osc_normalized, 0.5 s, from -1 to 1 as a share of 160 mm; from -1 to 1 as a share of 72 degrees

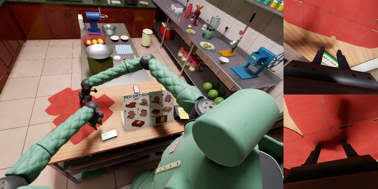R 903 -192 17, 6 33 -94, -98 19 0, 70. L 657 -79 65, -11 2 -99, -11 -99 -1, 40. Base. Camera 257 257 1006, 21 -63 -75, -88 -45 13

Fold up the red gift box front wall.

[0.000, 0.000, 0.000, 0.000, 0.000, 0.000, -0.27, 0.005, -0.003, -0.304, 0.000, 0.000, 0.000, 0.27, 0.000, 0.000, 0.000]
